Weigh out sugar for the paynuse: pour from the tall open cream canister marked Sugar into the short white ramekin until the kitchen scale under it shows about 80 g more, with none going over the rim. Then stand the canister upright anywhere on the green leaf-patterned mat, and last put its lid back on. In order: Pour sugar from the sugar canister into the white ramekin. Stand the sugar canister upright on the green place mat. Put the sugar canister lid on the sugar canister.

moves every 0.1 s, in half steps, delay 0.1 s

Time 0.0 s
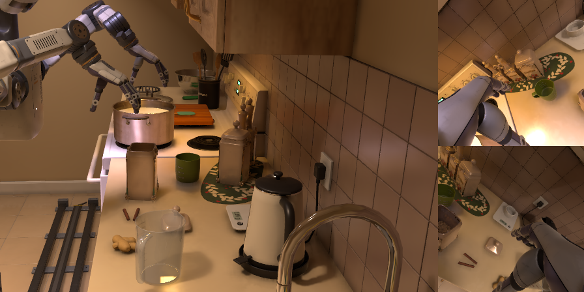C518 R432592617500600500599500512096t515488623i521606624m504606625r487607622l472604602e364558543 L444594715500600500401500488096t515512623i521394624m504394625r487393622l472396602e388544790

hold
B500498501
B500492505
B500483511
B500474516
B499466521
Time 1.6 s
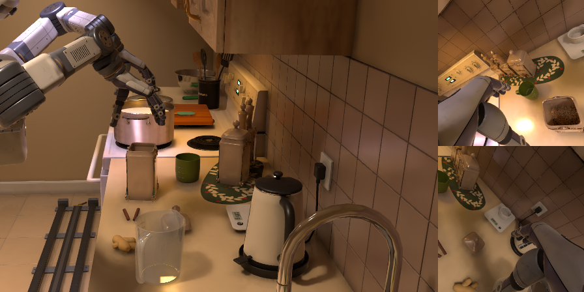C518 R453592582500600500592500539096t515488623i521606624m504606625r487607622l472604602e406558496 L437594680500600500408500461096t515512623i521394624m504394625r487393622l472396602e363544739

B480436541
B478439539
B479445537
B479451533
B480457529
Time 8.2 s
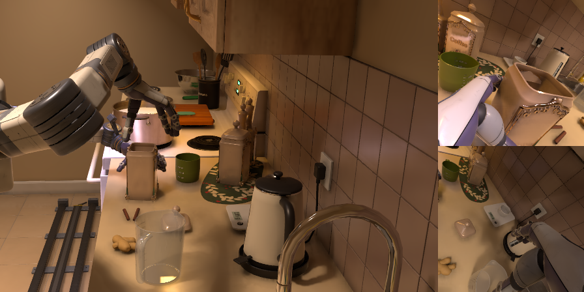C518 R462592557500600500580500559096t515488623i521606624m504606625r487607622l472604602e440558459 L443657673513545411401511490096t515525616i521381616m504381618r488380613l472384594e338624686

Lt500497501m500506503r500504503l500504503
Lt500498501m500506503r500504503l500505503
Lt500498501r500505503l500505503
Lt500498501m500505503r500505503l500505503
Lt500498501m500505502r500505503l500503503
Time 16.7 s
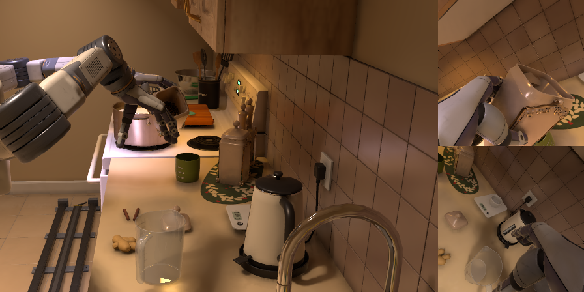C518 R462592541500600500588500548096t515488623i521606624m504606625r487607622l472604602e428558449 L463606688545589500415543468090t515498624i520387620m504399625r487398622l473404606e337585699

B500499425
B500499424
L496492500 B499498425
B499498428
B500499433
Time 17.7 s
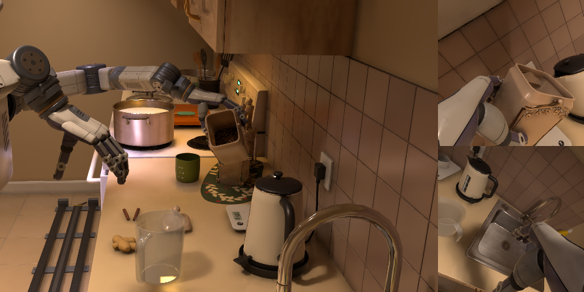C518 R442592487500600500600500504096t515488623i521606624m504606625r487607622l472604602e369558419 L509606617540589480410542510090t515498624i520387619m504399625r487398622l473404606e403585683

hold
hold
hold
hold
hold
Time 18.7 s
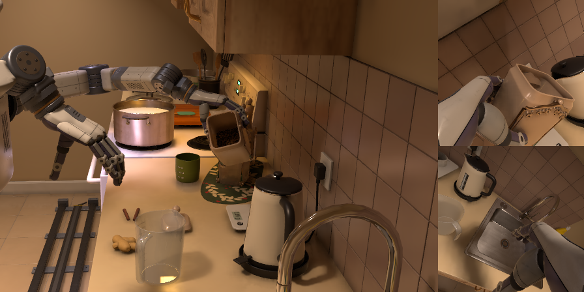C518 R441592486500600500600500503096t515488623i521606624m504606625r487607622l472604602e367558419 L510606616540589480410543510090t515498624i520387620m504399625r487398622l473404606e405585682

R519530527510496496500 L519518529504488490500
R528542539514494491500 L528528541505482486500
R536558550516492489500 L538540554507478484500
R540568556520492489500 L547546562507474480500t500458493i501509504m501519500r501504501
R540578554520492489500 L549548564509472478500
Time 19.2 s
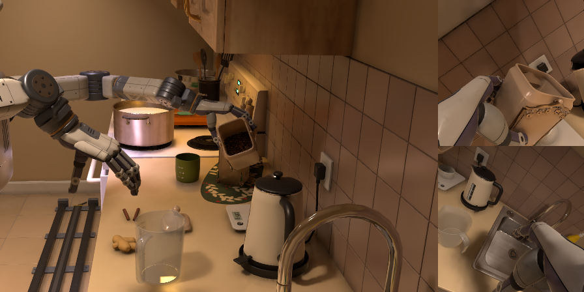C518 R449603496505599510600494508096t515488623i521606624m504606625r487607622l472604602e371556420 L518614626551586490414551500090t516498624i520387620m504399625r487398622l473404606e405590682

R538588550520492489500 L551550566509472478500
R534594545518492489500e569514513 L551550564509472478500
R530596541516494491500e575528511 L549550564511472478500
R526588537514496491500e573540511 L547548558513474477500
R521574531512496493500 L542544550513476479500
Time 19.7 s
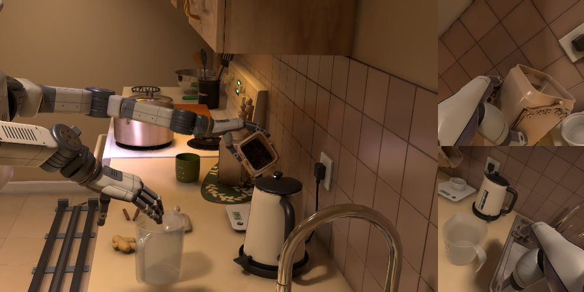C518 R458626509511596525598485513096t515488623i521606624m504606625r487607622l472604602e387556424 L532628644565575510426566485090t515499625i521387620m504400626r488399623l473404606e409603677

R513552521508496494500 L532540537517480483500e527536465
R507532512506498496500 L521532521521486487500
R500514504 L508522504526492493500
R498504498 L500514492528496497500
L497504484530500497500
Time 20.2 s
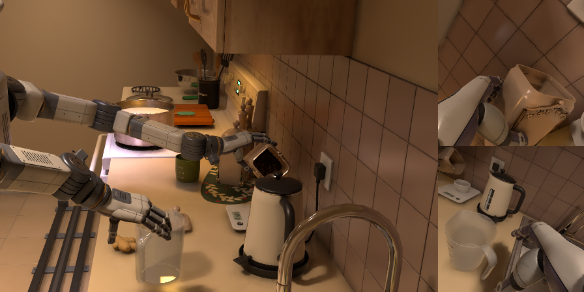C518 R461636514513594530597482514096t515488623i521606624m504606625r487607622l472604602e397563426 L539639651569566530435575487090t516499624i521388620m504400626r488399623l473404606e414612669

L497496484532500499500
L497488482532500499500
L497480482530500499500
L497478480530500499500
L497480478530500499500
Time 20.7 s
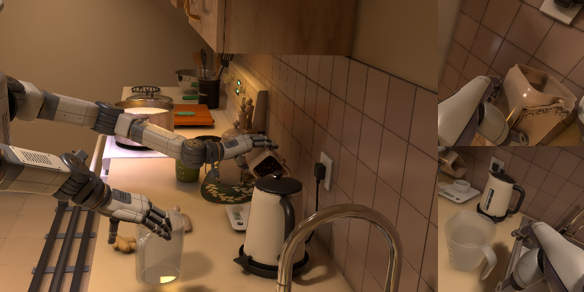C518 R462636514514594530597482514096t515488623i521606624m504606625r487607622l472604602e397563426 L539638648569556545435575507090t517499624i521388620m505401626r488400623l473404606e416613667

L495482480528500499500
L495484484524500499500e510488496
L497486488518500499500
L498490490510500498500t496455493m499516499r500502500
L496494494506500498500
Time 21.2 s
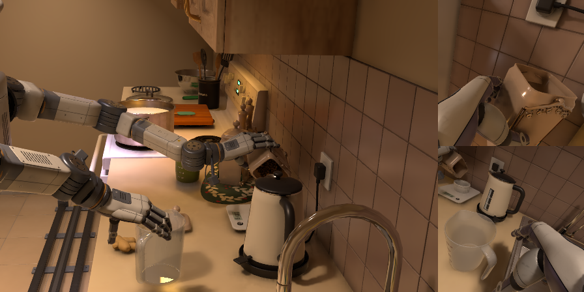C518 R462636514514594530597482514096t515488623i521606624m504606625r487607622l472604602e397563426 L539635645569547555434572521090t518499624i521388620m505401626r488400623l473404606e419611665

Lt500458494i500518506r499501500
hold
hold
hold
L496492498
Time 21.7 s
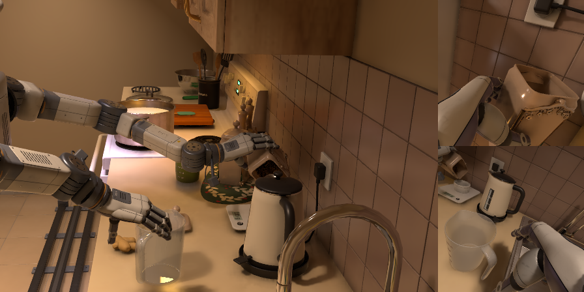C518 R462636514514594530597482514096t515488623i521606624m504606625r487607622l472604602e397563426 L539635645569546555434572522090t519502624i520391622m505402626r487401623l473404606e419611665

R494498498
hold
L496492498
hold
hold
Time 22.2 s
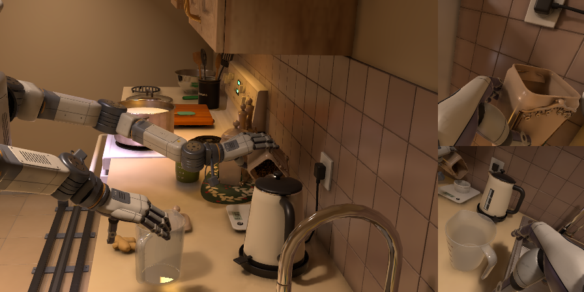C518 R461636514514594530597482514096t515488623i521606624m504606625r487607622l472604602e397563426 L539635645569546555434572522090t520502624i520392622m505402626r487400623l473404606e419611665

hold
hold
hold
hold
hold
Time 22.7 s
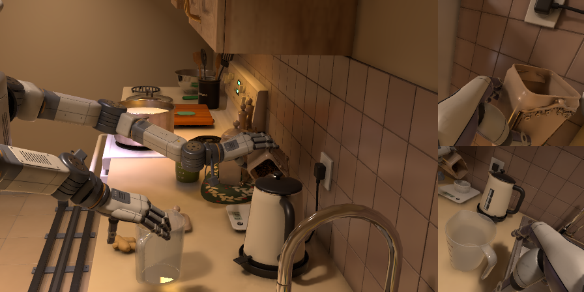C518 R461636514514594530597482514096t515488623i521606624m504606625r487607622l472604602e397563426 L539635645569546555434572522090t520502624i520392622m505402626r487400623l473404606e419611665

hold
hold
hold
hold
hold
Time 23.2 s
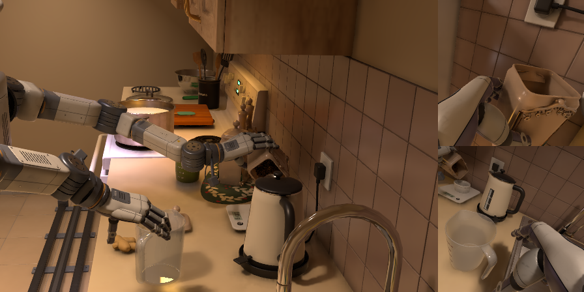C518 R461636514514594530597482514096t515488623i521606624m504606625r487607622l472604602e397563426 L539635645569546555434572522090t520502624i520392622m505402626r487400623l473404606e419611665

hold
hold
hold
hold
hold
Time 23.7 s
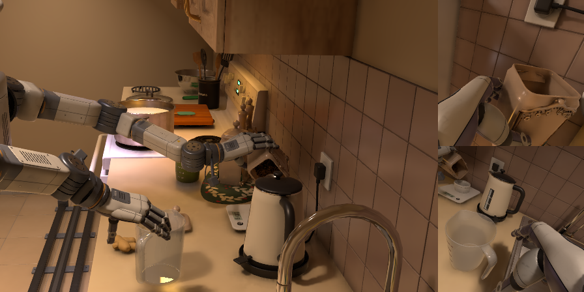C518 R461636514514594530597482514096t515488623i521606624m504606625r487607622l472604602e397563426 L539635645569546555434572522090t520502624i520392622m505402626r487400623l473404606e419611665

hold
hold
hold
hold
hold
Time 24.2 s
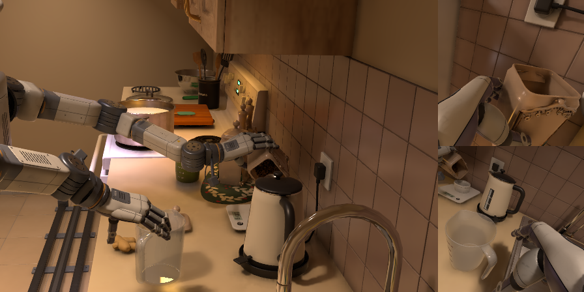C518 R461636514514594530597482514096t515488623i521606624m504606625r487607622l472604602e397563426 L539635645569546555434572522090t520502624i520392622m505402626r487400623l473404606e419611665

hold
hold
hold
hold
hold
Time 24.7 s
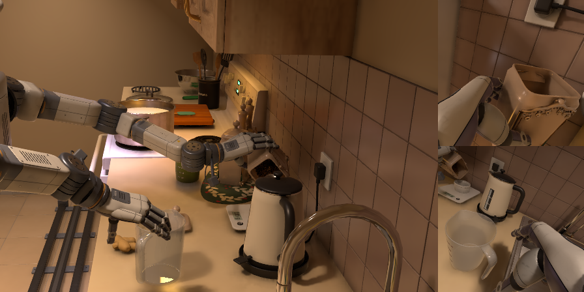C518 R461636514514594530597482514096t515488623i521606624m504606625r487607622l472604602e397563426 L539635645569546555434572522090t520502624i520392622m505402626r487400623l473404606e419611665

hold
hold
hold
hold
hold
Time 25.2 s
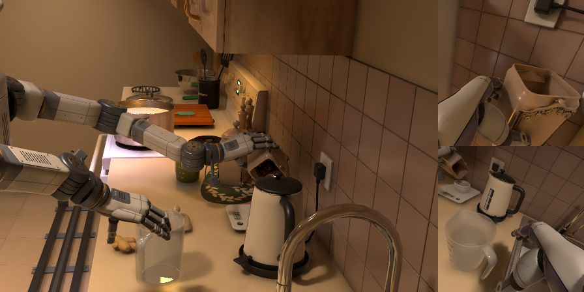C518 R461636514514594530597482514096t515488623i521606624m504606625r487607622l472604602e397563426 L539635645569546555434572522090t520502624i520392622m505402626r487400623l473404606e419611665

hold
hold
hold
hold
hold
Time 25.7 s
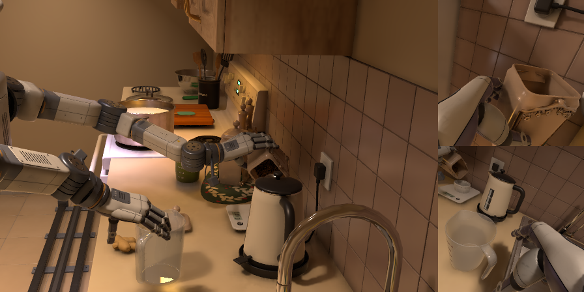C518 R461636514514594530597482514096t515488623i521606624m504606625r487607622l472604602e397563426 L539635645569546555434572522090t520502624i520392622m505402626r487400623l473404606e419611665

hold
hold
hold
hold
hold
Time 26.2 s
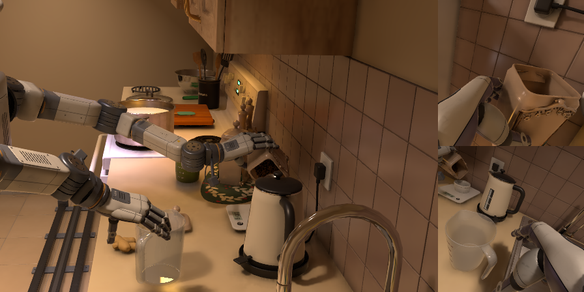C518 R461636514514594530597482514096t515488623i521606624m504606625r487607622l472604602e397563426 L539635645569546555434572522090t520502624i520392622m505402626r487400623l473404606e419611665

hold
hold
hold
hold
hold
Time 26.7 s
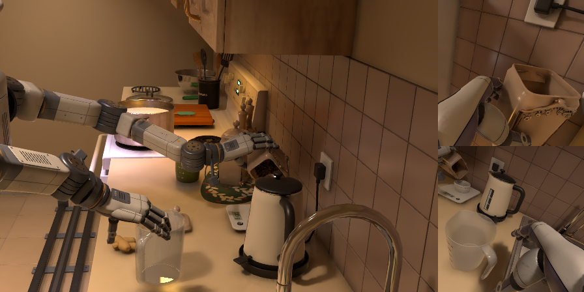C518 R461636514514594530597482514096t515488623i521606624m504606625r487607622l472604602e397563426 L539635645569546555434572522090t520502624i520392622m505402626r487400623l473404606e419611665

hold
hold
L500492494510500498500
L506492490520502495500
L507492488526502493500
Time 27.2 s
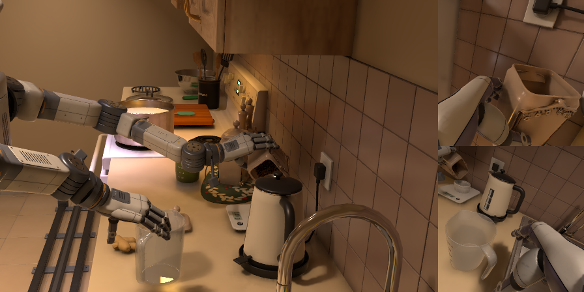C518 R461636514514594530597482514096t515488623i521606624m504606625r487607622l472604602e397563426 L540635644570544557435572525090t520502624i520392622m505402626r487400623l473404606e419611664

L508492490524502493500
L504494494516502495500
L498494496508502498500
hold
L496492498
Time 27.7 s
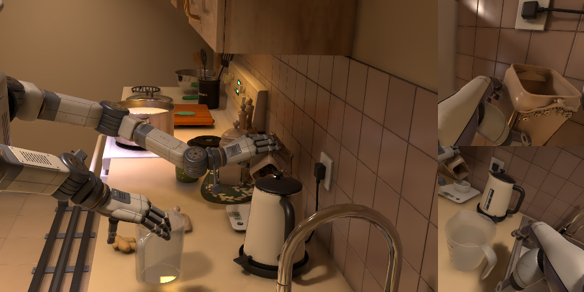C518 R461636514514594530597482514096t515488623i521606624m504606625r487607622l472604602e397563426 L541634643572534561437569535090t521502624i520392622m505402626r487401623l473404606e421612662

hold
hold
hold
hold
hold
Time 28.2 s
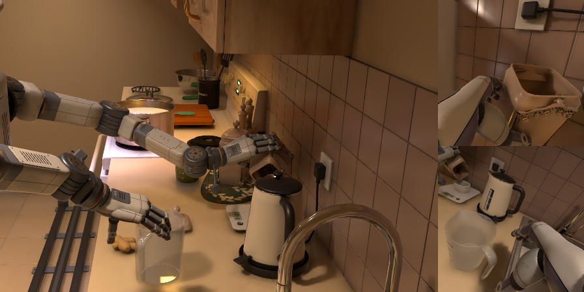C518 R461636514514594530597482514096t515488623i521606624m504606625r487607622l472604602e397563426 L542634643572534561437569535090t521502624i520392622m505402626r487401623l473404606e421612662

hold
hold
hold
hold
hold
